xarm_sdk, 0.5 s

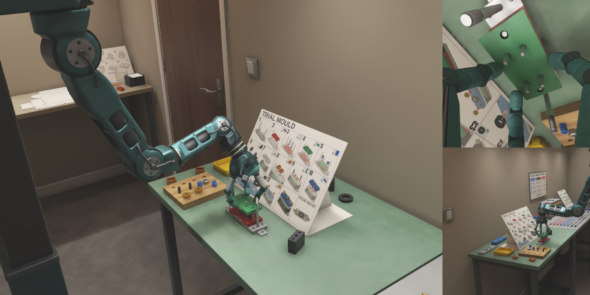R 521 -22 76, 8 0 -100, -43 90 -3, 55, tips 0 -28 149, 44 25 152, -24 14 150. Base. Camera -147 -954 746, 49 78 -39, 83 -55 -7
arm.set_servo_cartesian([521.3, -22.3, 76.3, -178.3, 4.1, -154.3])
arm.set_gripper_position(316)
arm.move_thumb(0.0, -28.4, 149.0)
arm.move_index(44.0, 25.4, 152.2)
arm.move_middle(-24.4, 14.1, 150.1)
base.move(0.0, 0.0, 0.0)

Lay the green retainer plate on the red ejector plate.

arm.set_servo_cartesian([521.1, -21.8, 63.4, -178.3, 4.2, -154.2])
arm.set_gripper_position(232)
arm.move_thumb(0.0, -21.8, 146.5)
arm.move_index(12.0, 6.2, 142.5)
arm.move_middle(-8.7, 5.3, 142.7)
